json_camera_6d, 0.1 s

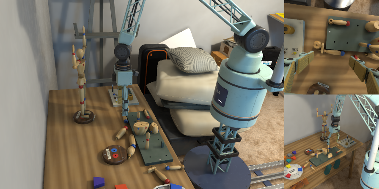R -111 72 1469, -4 89 45, 23 45 -86, 132. Camera 889, 7 -86 -50
{"arm": {"position": [-0.111, 0.072, 1.469], "rotation": [0.971, -0.068, 0.228, 0.234, 0.446, -0.864], "gripper": 0.132}}

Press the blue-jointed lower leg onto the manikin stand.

{"arm": {"position": [-0.111, 0.070, 1.469], "rotation": [0.971, -0.063, 0.231, 0.235, 0.445, -0.864], "gripper": 0.132}}
